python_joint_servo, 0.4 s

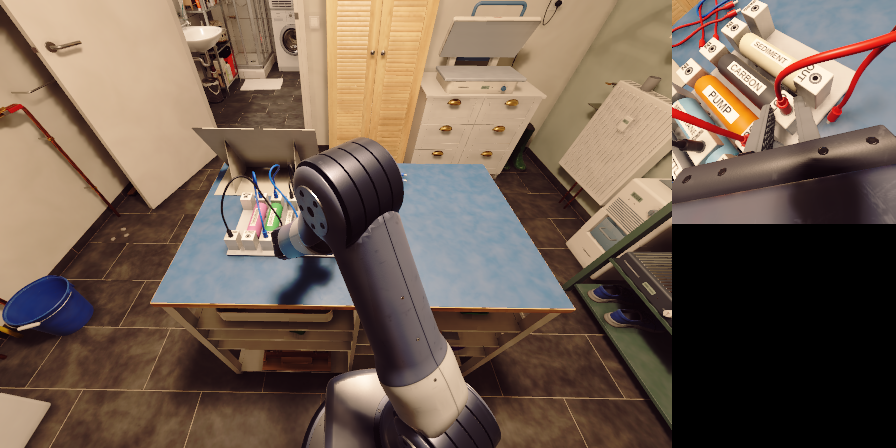R joints -40 43 97 -71 53 -52, 525 166 89, 62 -46 -63, -59 -81 1, 25. Torso joints 517. Base. Camera 20 156 692, 68 1 -74, 2 -100 0
arm.servo_j([-0.690, 0.758, 1.685, -1.233, 0.924, -0.911])
arm.gripper.move(0.025)
torso.move(0.517)
base.move(0.000, 0.000, 0.000)

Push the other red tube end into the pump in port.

arm.servo_j([-0.763, 0.691, 1.703, -1.160, 0.986, -0.943])
